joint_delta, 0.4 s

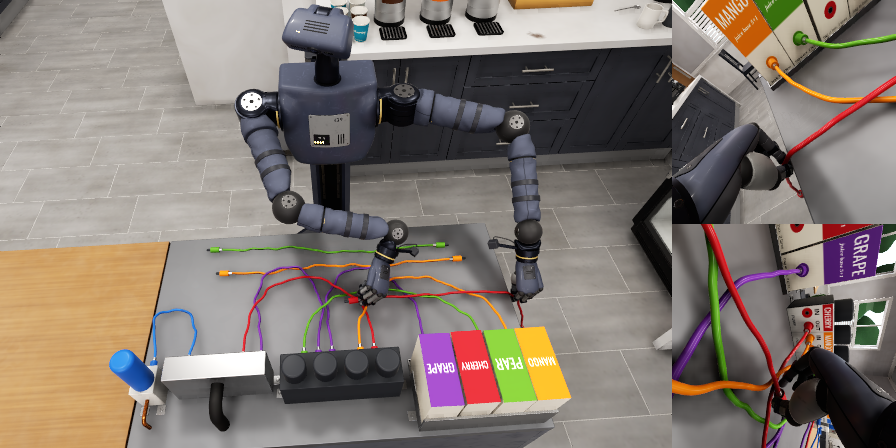R joints 70 -14 -96 65 25 -104 59, 548 70 900, 7 -64 -76, 99 11 0, 7, tips 15 32 124, 16 63 126, 6 44 75, -10 40 66, -22 39 60. L joints 87 74 -121 77 96 -20 2, 544 541 847, 0 0 -100, -100 -1 0, 0, tips 15 -45 124, 16 -53 126, 6 -44 68, -9 -40 60, -21 -40 54. Torso joints 722. Base. Camera 1167 -15 2052, -62 2 -79, 5 100 -2

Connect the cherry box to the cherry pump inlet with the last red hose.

R485501510497480500494499t500501499i500500499m499500500r500500500l501500500 L500499500500500500501501t506459474i510542471m500500496r500499497l500498497 B500500500
